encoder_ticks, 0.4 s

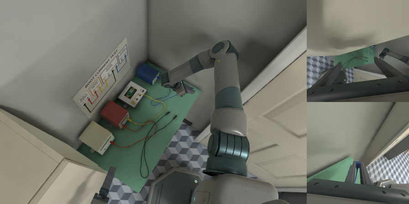R joints 1 83 -49 97 70 -87 -10, 154 -688 129, -64 -25 -72, -46 88 10, 15. L joints 118 30 -118 132 -92 25 -88, 452 -47 480, 6 -65 -76, -22 -75 62, 128. Torso joints 910. Base. Camera 301 -71 1311, 6 -38 -92, -98 -22 3
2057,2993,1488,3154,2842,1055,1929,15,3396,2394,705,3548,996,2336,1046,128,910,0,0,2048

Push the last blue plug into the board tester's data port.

2016,3239,1431,3400,2951,1380,1881,0,3396,2393,705,3547,996,2336,1046,128,909,0,0,2048
